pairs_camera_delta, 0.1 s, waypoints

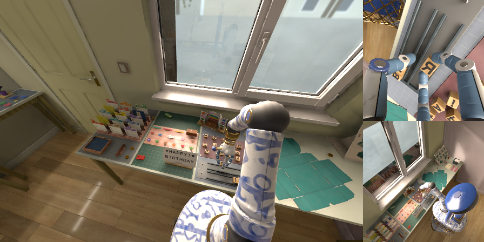R 252 263 735, -12 93 35, 28 -31 91, 33, tips 0 -24 146, 21 12 147, -22 12 147. Base. Head 13 45. Camera 1535, 0 -70 -71

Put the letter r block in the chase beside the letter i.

position x=+10 y=+24 z=-25 rotation rx=+0.0 ry=+28.1 rz=+28.9 grip=-14 thumb thumb_x=+0 thumb_y=+0 thumb_z=+0 index index_x=-4 index_y=-1 index_z=-2 middle middle_x=+3 middle_y=-1 middle_z=-1 | base forward=+0 left=+0 turn_left=+0.0
